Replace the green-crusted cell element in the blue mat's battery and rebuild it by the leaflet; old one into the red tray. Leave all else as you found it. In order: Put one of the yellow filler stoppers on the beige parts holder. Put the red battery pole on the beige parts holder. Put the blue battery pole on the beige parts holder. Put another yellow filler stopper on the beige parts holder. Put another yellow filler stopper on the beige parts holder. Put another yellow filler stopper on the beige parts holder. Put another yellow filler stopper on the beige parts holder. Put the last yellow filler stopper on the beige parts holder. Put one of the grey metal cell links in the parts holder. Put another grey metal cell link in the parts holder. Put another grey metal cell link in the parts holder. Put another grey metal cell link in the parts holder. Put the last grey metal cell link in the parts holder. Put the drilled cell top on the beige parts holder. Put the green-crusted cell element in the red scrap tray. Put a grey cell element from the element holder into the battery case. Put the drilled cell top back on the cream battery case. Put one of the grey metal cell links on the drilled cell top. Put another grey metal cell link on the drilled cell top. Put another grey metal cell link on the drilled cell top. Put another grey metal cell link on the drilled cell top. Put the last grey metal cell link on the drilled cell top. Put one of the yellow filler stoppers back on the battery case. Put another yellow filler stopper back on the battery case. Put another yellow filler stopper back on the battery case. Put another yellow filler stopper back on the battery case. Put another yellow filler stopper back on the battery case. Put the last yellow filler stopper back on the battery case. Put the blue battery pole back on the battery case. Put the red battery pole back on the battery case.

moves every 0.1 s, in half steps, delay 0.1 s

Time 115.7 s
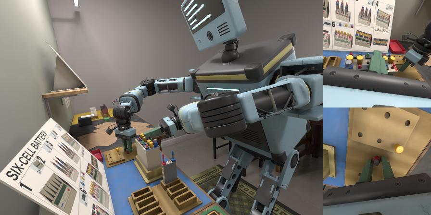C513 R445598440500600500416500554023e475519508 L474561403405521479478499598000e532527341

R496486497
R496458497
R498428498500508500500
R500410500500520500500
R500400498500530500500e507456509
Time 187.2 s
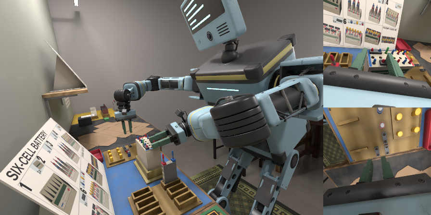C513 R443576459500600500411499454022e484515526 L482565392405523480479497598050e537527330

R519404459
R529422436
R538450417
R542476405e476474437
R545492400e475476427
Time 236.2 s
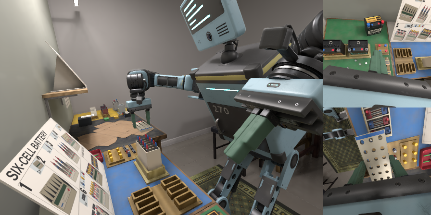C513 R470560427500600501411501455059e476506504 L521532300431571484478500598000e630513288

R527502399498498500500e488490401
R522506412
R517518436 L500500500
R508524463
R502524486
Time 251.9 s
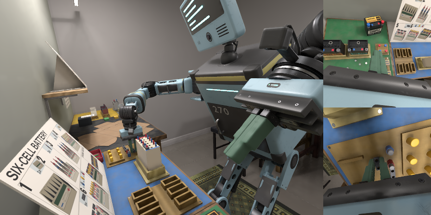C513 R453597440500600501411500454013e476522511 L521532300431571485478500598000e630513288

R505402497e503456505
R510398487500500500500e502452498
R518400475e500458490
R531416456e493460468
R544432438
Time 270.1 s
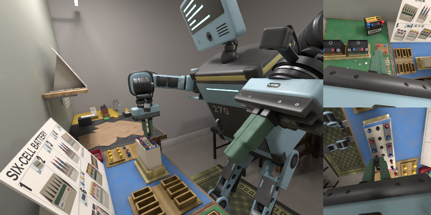C513 R479565407500600500411500454013e473506485 L521532300431571485478500598000e630513288

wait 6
R500502500
hold
hold
hold
R500510500
R500518500
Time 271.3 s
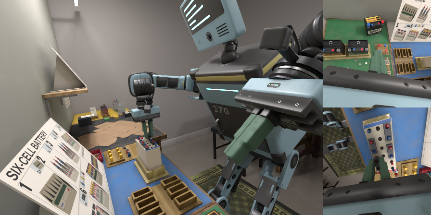C513 R480566407500600500411500454013e472507485 L521532300431571485478500598000e630513288

R498522500
R498524500
R498526502
R498526502
hold
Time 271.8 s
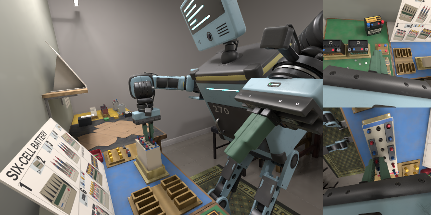C513 R480569407500600499411500454013e472509485 L521532300431571484478500598000e630513288

hold
R498518502
R498510502e500498498
R498508502e501496496
hold
hold
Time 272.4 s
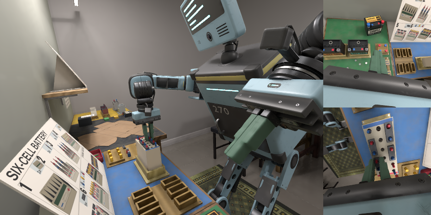C513 R480569407500600499411500454013e472508485 L521532300431571485478500598000e630513288

hold
R498508500502500500510
R498508500502500500509
R498504500
hold
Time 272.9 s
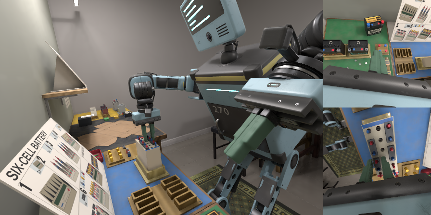C513 R480569407500600500411500454022e472508484 L521532300431571484478500598000e630513288

R498500500
R498480500
R495460503
R477460527
R455476551
R438490569
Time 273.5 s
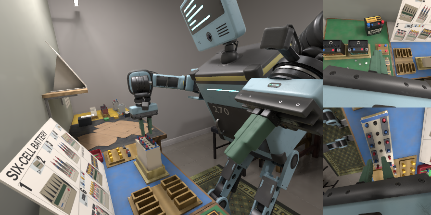C513 R476563411500600500411500454022e473505487 L521532300431571485478500598000e630513288

R431498578e510504575
R428500583e514506573
R426500583500500500500e515508567
R428502581e517510559
R426504581e518510554
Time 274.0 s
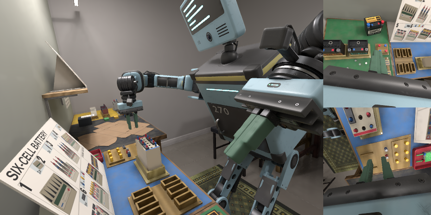C513 R457562432500600500411500454022e476507506 L521532300431571485478500598000e630513288

R428512579
R433528574
R441556563
R455578549
R471596532500500502500
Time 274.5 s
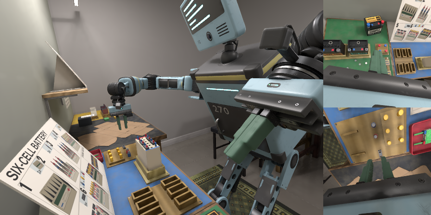C513 R438573452501600500411501454022e480514518 L521532300431571485478500598000e630513288

R483602516e498530500
R493592507e497528495
R498570502
R502540500
hold
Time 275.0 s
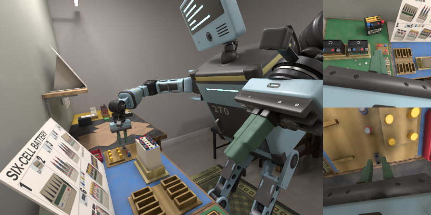C513 R436594455500600500411500454022e479521517 L521532300431571485478500598000e630513288

hold
hold
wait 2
R498514498
R498526498
R500526500
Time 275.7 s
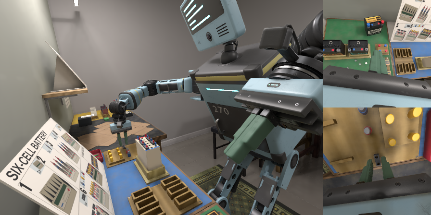C513 R436595454500600500411500454022e479522517 L521532300431571485478500598000e630513288

R498518500500502500500
R500510500
hold
hold
hold
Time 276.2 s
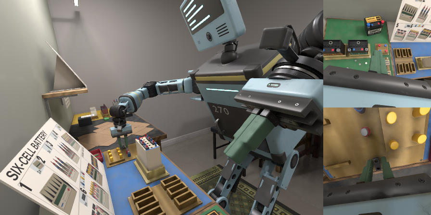C513 R436599454500600500411500455022e479524516 L521532300431571485478500598000e630513288

R500500500500500500478
hold
hold
hold
R500484500
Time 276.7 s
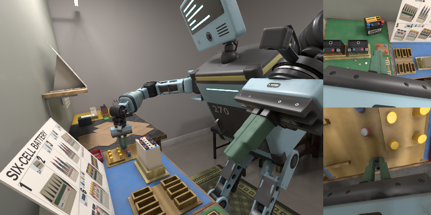C513 R436599454500600500411500455013e479524516 L521532300431571485478500598000e630513288

R500454500
R500424498
R503402496
R508394489500498500500e502454500
R516394478
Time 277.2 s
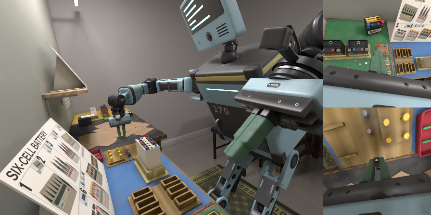C513 R436581454500600500411500455013e479519518 L521532300431571485478500598000e630513288

R529406460
R543428438
R553452422
R559476412
R563494409e481486440
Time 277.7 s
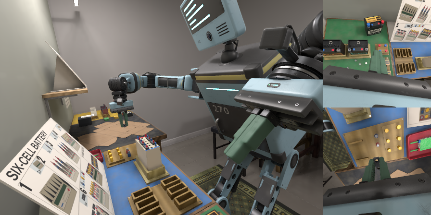C513 R447562439499600500411499454013e478509512 L521532300431571484478500598000e630513288

R564500407e484484437
R564500407
R561498409
R554506420
R543514438
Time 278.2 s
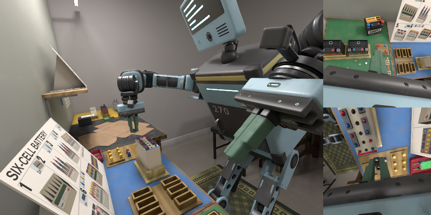C513 R464561414500600500411500454013e473506494 L521532300431571484478500598000e630513288

R526514464
R510508485
hold
hold
hold
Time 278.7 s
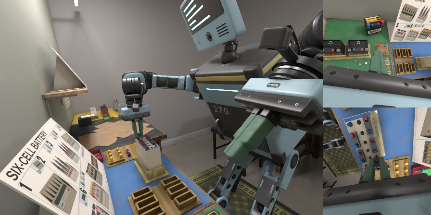C513 R469564408500600500411500454013e472507486 L521532300431571485478500598000e630513288

R500508502
R500514502
R498512502
hold
hold
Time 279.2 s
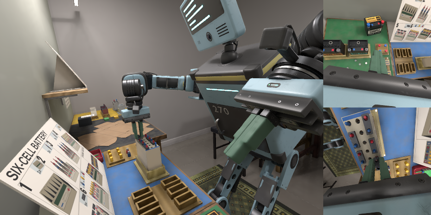C513 R468566408500600500411500454013e472508486 L521532300431571485478500598000e630513288

hold
R500508500
R500518500
R500524502
R500528502
R498530502502500498500e499508496
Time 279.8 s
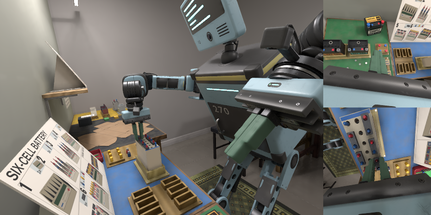C513 R469568408499600499411499454013e472509486 L521532300431571485478500598000e630513288

R500530502e499506494
R500526502
R500524502
R500516502
R500508502
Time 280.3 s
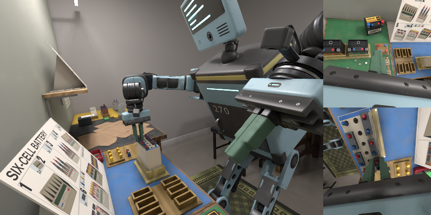C513 R469569408500600499411499454013e472509486 L521532300431571485478500598000e630513288

hold
R500506502
hold
hold
R500506502502500500510
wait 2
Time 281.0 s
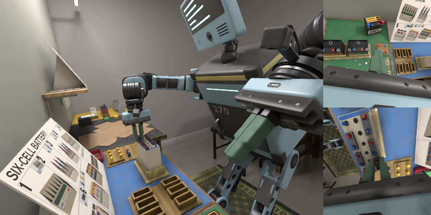C513 R469569408500600500411500454019e472509486 L521532300431571485478500598000e630513288

hold
R500490500
R500466500
R483456507
R456468523
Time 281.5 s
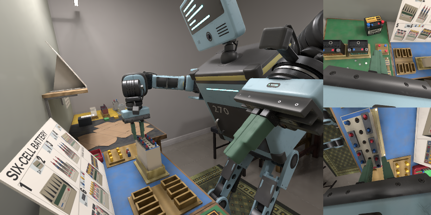C513 R468565408500600500411500454023e472508486 L521532300431571485478500598000e630513288

R429486539
R411498548
R411520548
R420548544
R438574532e498532512
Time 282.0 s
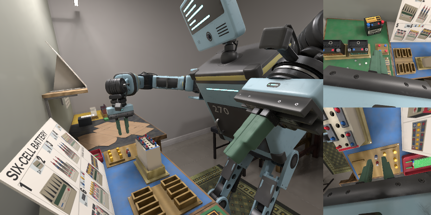C513 R448565419500600500411500454023e473508492 L521532300431571485478500598000e630513288

R460594522e497534504
R478600513
R491592505
R498574502
R500546500
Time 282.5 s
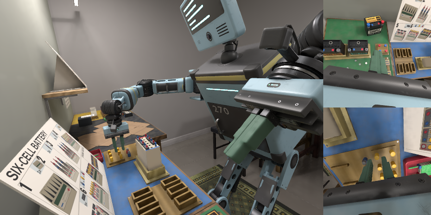C513 R440589423500600501411501454023e472519493 L521532300431571485478500598000e630513288

R500522498
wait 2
R500500500
hold
R500500500500500500477
hold
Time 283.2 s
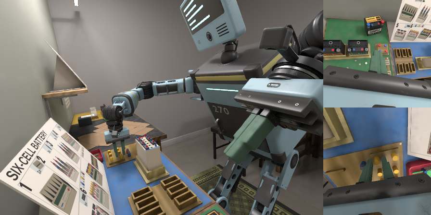C513 R440593423500600500411500454023e472522492 L521532300431571485478500598000e630513288

hold
hold
R500490500
R500474500
R500450500
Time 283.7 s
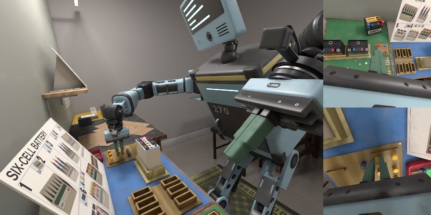C513 R440592423500600500411500454012e472522492 L521532300431571485478500598000e630513288

R502426500
R504410499
R511404496
R524406492500500498500
R542412489e506456503
